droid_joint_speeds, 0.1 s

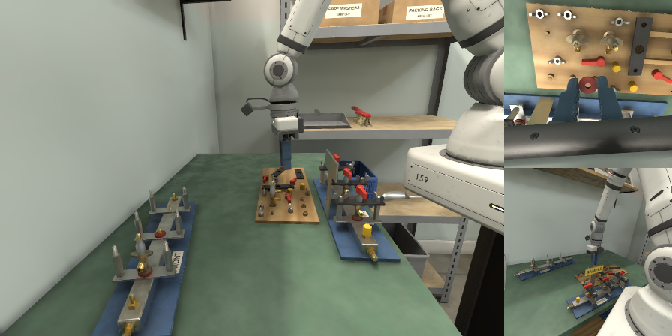R joints 33 28 125 -3 30 -20, 403 -229 119, -5 1 -100, -19 -98 0, 21. Torso joints 601. Base. Camera 643 373 320, -23 -92 -31, -97 25 -3

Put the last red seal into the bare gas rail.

[-0.25, 0.25, -0.68, 0.07, 0.45, 0.15, 1.00, 0.000, 0.000, 0.000, 0.00]
